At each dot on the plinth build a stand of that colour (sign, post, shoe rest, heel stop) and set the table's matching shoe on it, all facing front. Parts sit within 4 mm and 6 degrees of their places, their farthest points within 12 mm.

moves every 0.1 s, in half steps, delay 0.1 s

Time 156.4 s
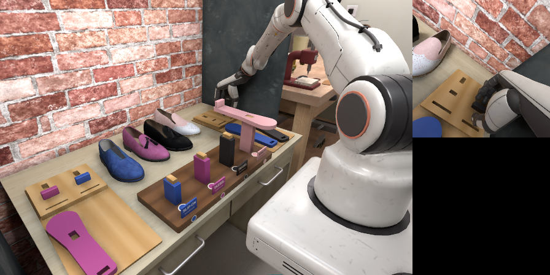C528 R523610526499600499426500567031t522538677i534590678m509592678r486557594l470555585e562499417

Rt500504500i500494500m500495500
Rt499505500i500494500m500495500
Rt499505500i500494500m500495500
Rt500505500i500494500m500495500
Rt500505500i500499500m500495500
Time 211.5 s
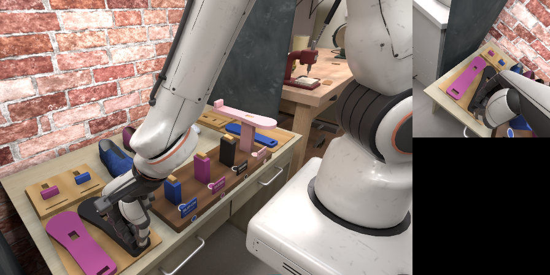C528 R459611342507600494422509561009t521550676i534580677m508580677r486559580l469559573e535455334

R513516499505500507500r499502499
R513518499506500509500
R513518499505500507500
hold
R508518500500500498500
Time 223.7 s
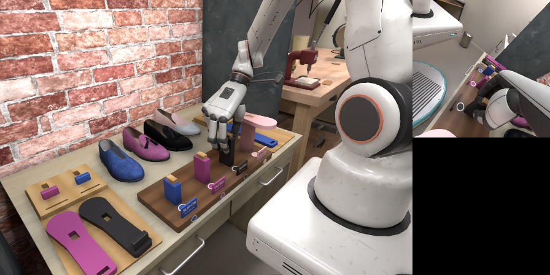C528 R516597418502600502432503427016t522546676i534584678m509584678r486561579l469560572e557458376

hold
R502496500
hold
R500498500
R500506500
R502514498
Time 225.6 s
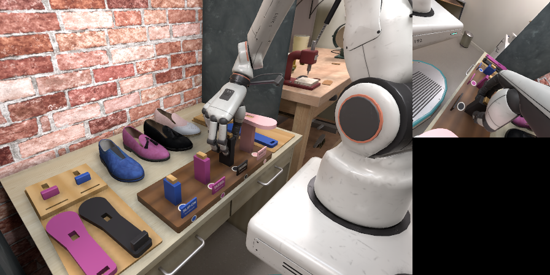C528 R516598418502600502432503427032t521539676i534592678m509593678r486559582l469559574e557459377

Rr500499506l501499504
Rt500499500r500500504l501498507
R500492500t500497500i500503500m500503500r500500503l501499506
R500472500t500492500i500508500m500509500r500500503
R502452500500508500500t500488500i500513500m500513500r500500503
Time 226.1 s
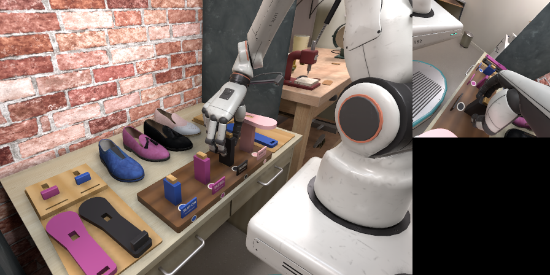C528 R516596418502600502432503426048t521532676i534601678m509601678r486558590l470556583e557458376

R502438502502530498500i500510500r500500503l500500501
R501440504505550495500r500500503
R503450507506564493500
R504462509506570491500
R506472511506568491500
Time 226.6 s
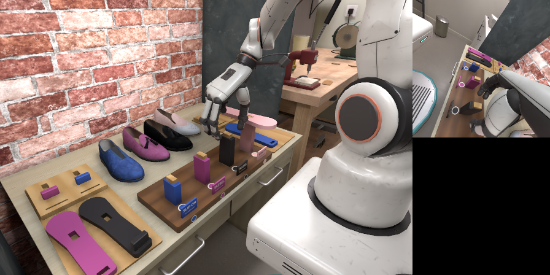C528 R517582420509600504407509466068t521522676i534611678m509611678r486558593l469556584e564450357

R505476513506568491500
R509480516504566491500
R510480519502566492500
R512482519501564494500
R514482519503562495500
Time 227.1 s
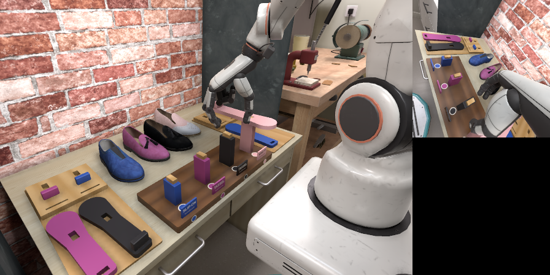C528 R520576424517598496406517529068t521522676i534611678m509612678r486558593l469556584e569448342

R516484520503560497500
R516484520500558498500
R518486520500556498500
R518488520502554498500
R519488518502552498500
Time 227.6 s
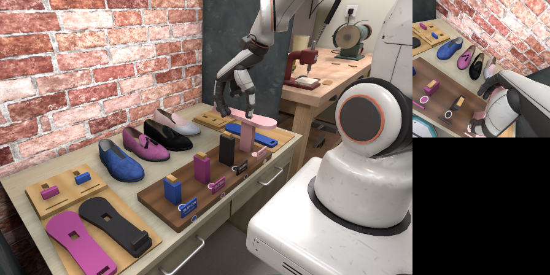C528 R524572429513598487436519574068t521522676i534611678m509612678r486558593l469556584e572448335

R519488518502550500500
R519492518504550501500
R519494518504548499500
R519492516504548499500
R519494516506548499500
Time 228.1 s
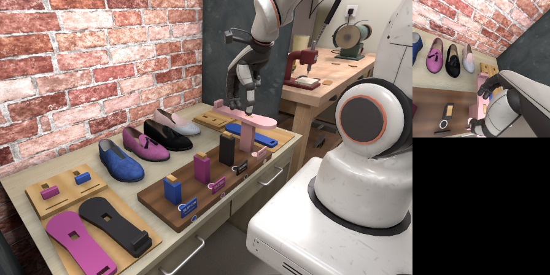C528 R529570434504599484478516596068t521522676i534611678m509612678r486558593l469556584e573448332

R519496514506548499500
R517498514507550497500
R517498514509552498500
R517498516509554496500
R519498516509558494500
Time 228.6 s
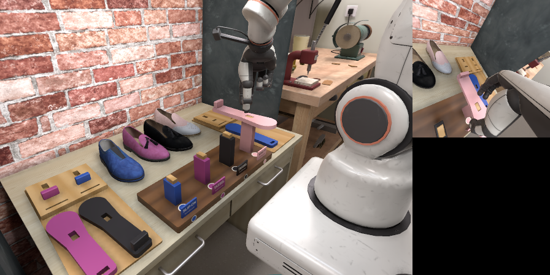C528 R533568438497600492527509596068t521522676i534611678m509612678r486558593l469556584e573448333

R515500515509560494500
R512500513508550493500
R507502508505538495500
R503502503503520497500
hold
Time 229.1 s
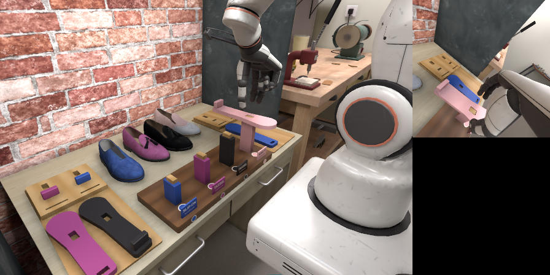C528 R536568442497600500563502578068t521522676i534611678m509612678r486558593l469556584e568448341

R502498500498500498500
hold
hold
R500516500
R500530500
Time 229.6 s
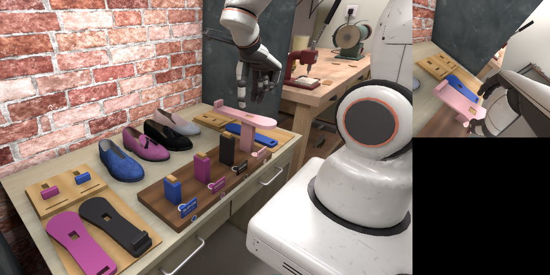C528 R536569442498600499563502578068t521522676i534611678m509612678r486558593l469556584e567448342

R500540498
R500538498
R502532498
R502520500
R500514498
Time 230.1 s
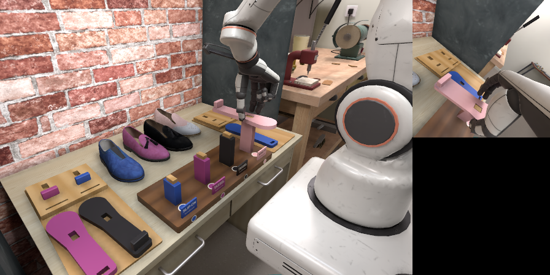C528 R536579442499600499563502578068t521522676i534611678m509612678r486558593l469556584e564449347

R500512498
hold
R502502500
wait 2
Rt500504500i500497500m500498500
Rt500506500i500495500m500495500
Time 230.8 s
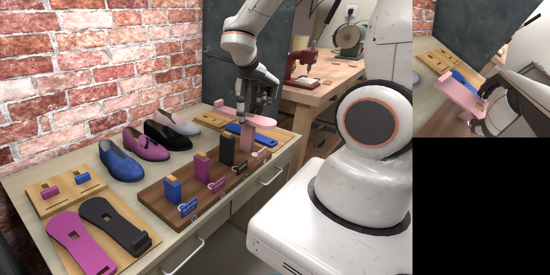C528 R536580442498600499563502578067t521523676i534611678m509611678r486558593l469556584e563449348

Rt500506500
Rt500504500i500495500m500495500
Rt500503500i500495500m500495500
Rt500503500i500495500
Rt500498500i500495500m500501500
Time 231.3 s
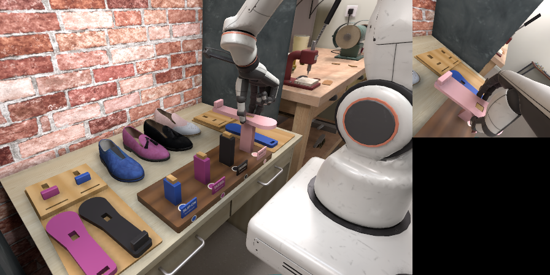C528 R536580442498600499563502578054t522528677i534602678m509604678r486558593l469556584e563449348

Rt500504500i500498500m499498500
Rt501516497i499494499m499493498r500500497l501500497
Rt502527494i498490497m499488496r500500496l501501496
Rt502529493i498487497m500487496r500500496
Rt502529493i499486497m500485496r500500496l501501496
Rr500500496
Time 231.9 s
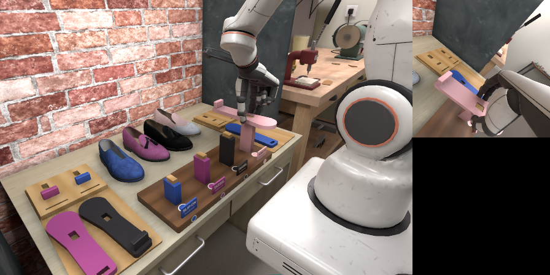C528 R536580442498600499563502578050t522531676i533601678m509603677r486558589l470557580e563449348

Rr500501496l501501497
Rr500501496l500501497
hold
R498500498500502500500r499501496l500501497
R499504496
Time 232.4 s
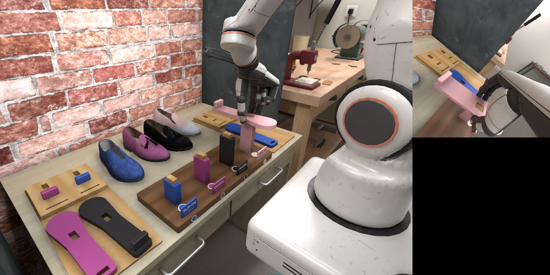C528 R536580442498600499564502577050t522531676i534601678m509603678r486558583l470558575e563449348

R499506496500502500500r500501497l500501497
R499510496r500502498
hold
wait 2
R500506498t501515498i499493499m500493499
R500502498t500500501i500499500m500499500
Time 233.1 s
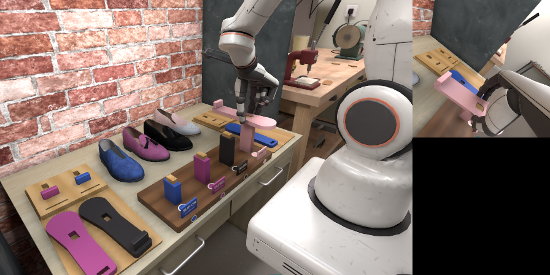C528 R536581441499600499564501576050t521530676i534601678m509603678r486560580l469559572e563449349

Rt500499500i500501500m500501500
Rt500499500i500502500m500502500
Rt500499499i500503500m500502500
Rt500498500i500503500m500503500
Rt500494500i500507500m500506500r500499502l501498504
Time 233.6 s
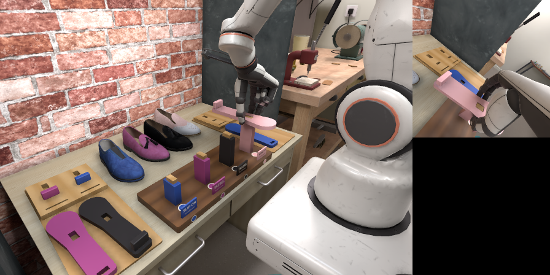C528 R535581441499600499564502576057t521527676i534604678m510606678r486560580l469559572e563449349

Rm500505500r500497509l500498504
Rl501497508
Rt500501500i499500500m499499500r500499504l501498506
R500484498r500500503l500500504
R497466495i500499500r500500503l500500503
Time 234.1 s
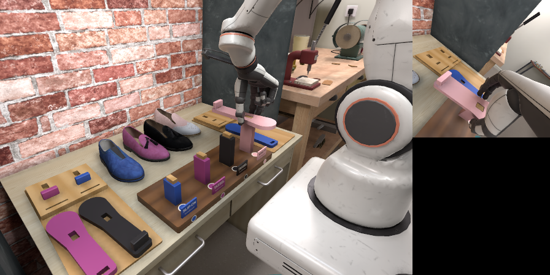C528 R535580441498600499564502576065t521523677i533609678m509610678r486558588l470556581e563449348

R479460483m500499500r500499504
R456468464r500500503l501500502
R430482442500500498500r500500503l501500502
R410496426
R397508415500500500500
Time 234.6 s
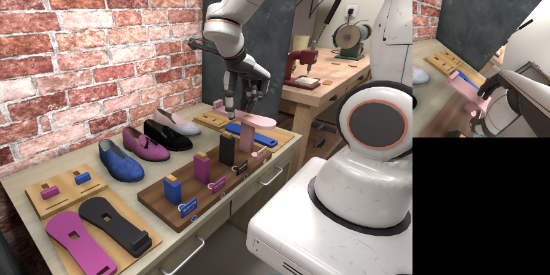C528 R521573429499600501565500576064t521524677i534609678m509609678r486557594l470556584e564448343

R396516412
R397522415498500502500
R397528415498500502500
R400534413
R400538413
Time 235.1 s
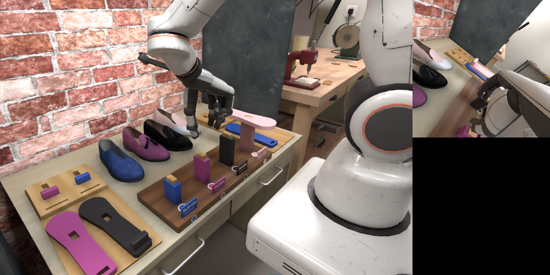C528 R493579406500600502565498576064t521524677i534609678m509609678r486557594l470556585e549451346

R401540416
R403542416
R404544414497502503500
R405544416
R403544416
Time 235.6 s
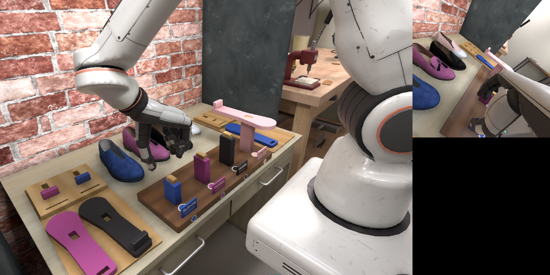C528 R466591383500600502566498575064t521524677i534609678m509609678r486557594l470556585e526460343

R404544414
R409542419
R416538425
R433530439
R452522455
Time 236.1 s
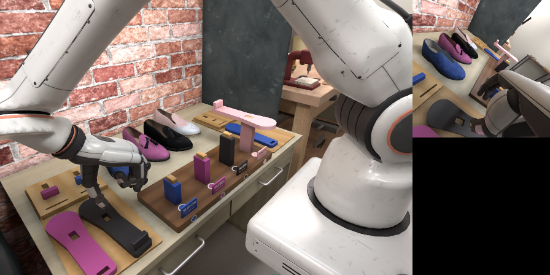C528 R442601362500600502566499575064t521524677i534609678m509609678r486557594l470556585e506475335

R473512474
R490504490
hold
hold
hold
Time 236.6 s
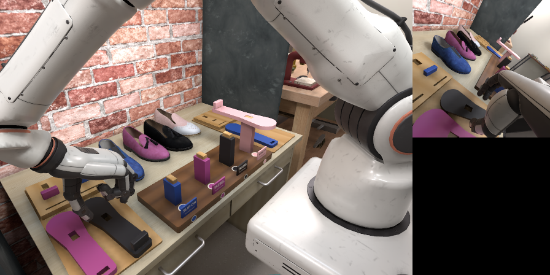C528 R438603359499600501566500575064t521524677i534609678m509609678r486557594l470556585e504478333

hold
hold
R503498503
hold
hold
hold
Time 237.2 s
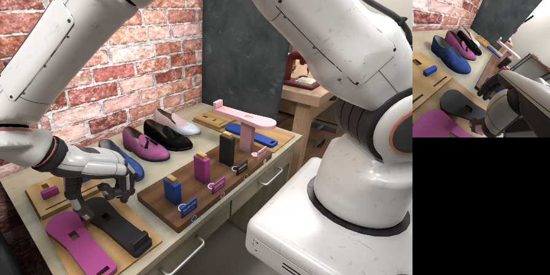C528 R438603359498600501566500575064t521524677i534609678m509609678r486557594l470556585e504478334

R502512500
R502528500
R504538501
R504538501
R504530501
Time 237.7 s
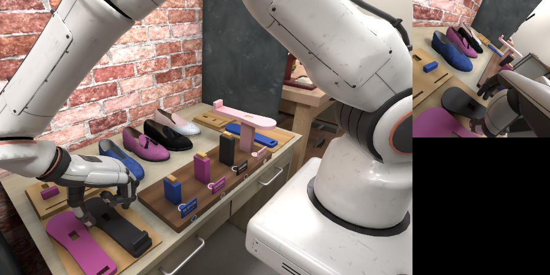C528 R438610359499600501566500575064t521524677i534609678m509609678r486557594l470556585e501481333

R502518500
R502512500
R502512498
hold
hold
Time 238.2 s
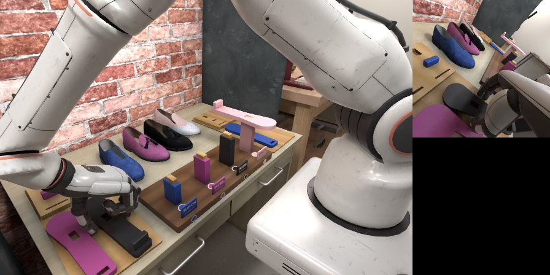C528 R438615359499600501566500575063t521524677i534609678m509609678r486557594l470556585e500484333

hold
hold
Rt500503500i500497500m500497500
Rt500505500i500495500m500495500
Ri500495500m500495500
Rt500504500i500495500m500495500
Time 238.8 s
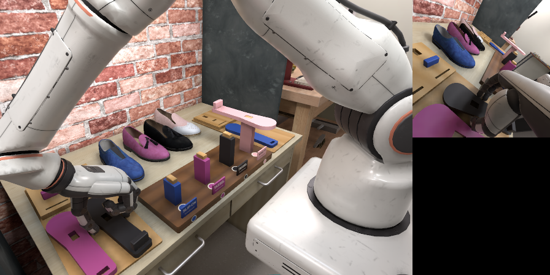C528 R438615359499600501566500575055t522528677i534605678m509605678r486557594l470556585e500484333

Rt500504500i500495500m500495500
Rt500504500i500495500m500495500
Rt500504499i500498499m500498499
Rt501515497i499494499m500494498r500500497l500500497
Rt502526494i498489498m500490496r500500496
Rt502529493i498487497m500487496r500500496l501501496
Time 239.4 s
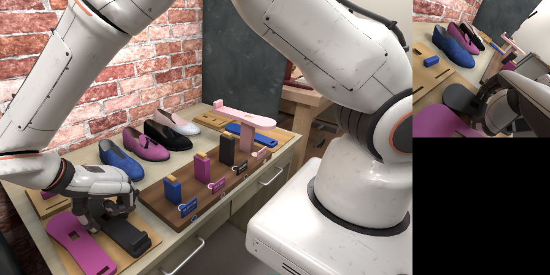C528 R438615359499600501566500575049t522531676i534601678m509601678r486557592l470556583e500484333

R502498500t502529493i498485497m499486496r500500496l501501496
Rm499485496r500500496
Ri499485497r500500496l500501497
Rm500486496r500501496l500501497
hold
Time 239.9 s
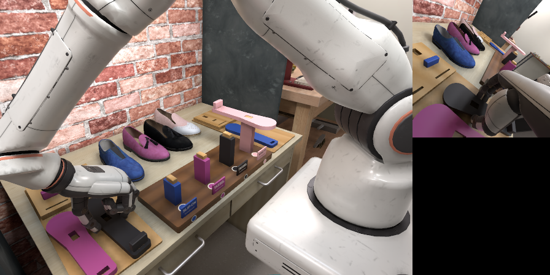C528 R438615359498600501566500575047t522532676i533600678m508600678r486557586l470557577e500484333

R502494500500498500500r499501496l500501497
R504476501500492500500
R503452503500482500500r499501497l500501497
R509428508498466502500t502524494i499487497m499487496r500502498l500501498
R513406517496450501500t503526493i499487497
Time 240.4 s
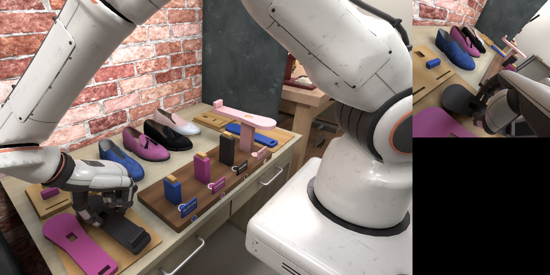C528 R438608360498600500558501582036t521538676i534596677m509596677r486558581l469559573e506476333

R524400530493442503500
R534410540491438502500t504528492m500488497r499502499
R544428552489438502500
R550440562488436499500
R555454567488436498500
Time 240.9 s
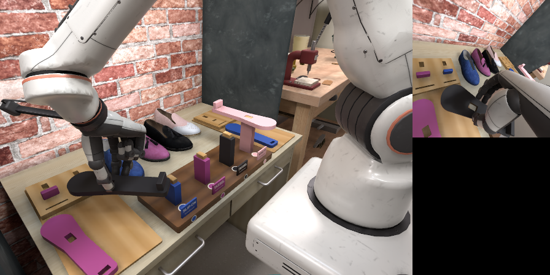C528 R447585370499600490504510599035t520538676i534594677m509594677r485561580l469560572e537455339

R556466565488438498500
R553474558490440498500
R546480551495444497500
R542484544498448498500
R539486537498452498500
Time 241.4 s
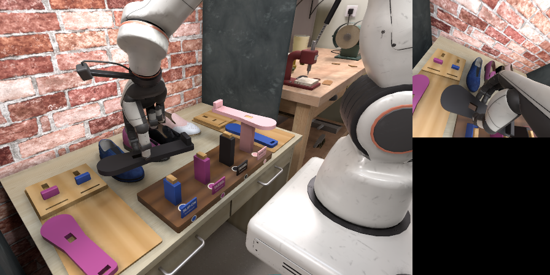C528 R461578385511598483450520584035t520538676i534595677m509595677r485561580l469560572e556449342

R537488530500456500500
R533488527502460500500t505528492m499488496
R533490526502462500500
R531492525500464500500
R532494523500464500500
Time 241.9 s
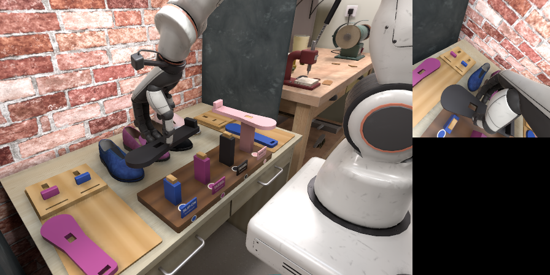C528 R470576393517598489421520558035t521538676i534595677m509594677r485561580l469560572e563448342

R532494521502464500500
R532494521502464502500
R532496521502466502500
R534496522502464502500
R536496522499462504500
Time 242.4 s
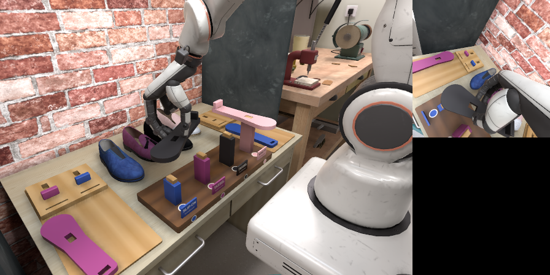C528 R479575399518598496406518528035t521538676i534595677m509594677r485561580l469560572e565448342

R540496523499460504500
R544498526501458506500
R545500528499458506500t505528491i498488497
R551500531496454507500
R558502535496448509500
